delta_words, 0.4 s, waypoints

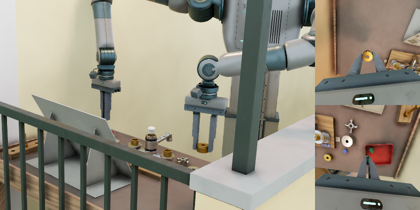R -195 592 1930, 1 100 -1, -77 1 64, 8. L 169 528 1442, 0 100 0, -93 0 37, 39. Base. Camera 701, 1 26 96, 100 -4 0

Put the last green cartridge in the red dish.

R left 10 down 26 away 15 tipaway 1 close 8 L right 0 tipaway 0 close 13 B500500500
